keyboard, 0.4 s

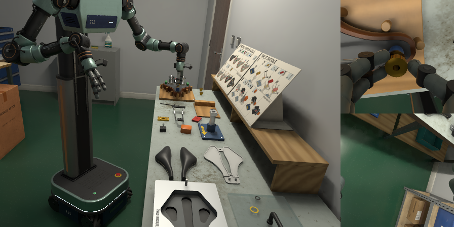R -279 349 1042, 43 83 -36, 35 -52 -78, 126, tips 0 -75 146, 12 74 147, -12 74 147. L 96 448 1672, 0 100 0, -18 1 -98, 22, tips 0 21 146, 12 -17 147, -12 -19 147. Base. Camera 557, 3 38 93, 100 -9 0

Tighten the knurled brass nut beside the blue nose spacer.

L> e34 x19 thumb 0 -31 -15 index 0 20 -10 middle 0 22 -9
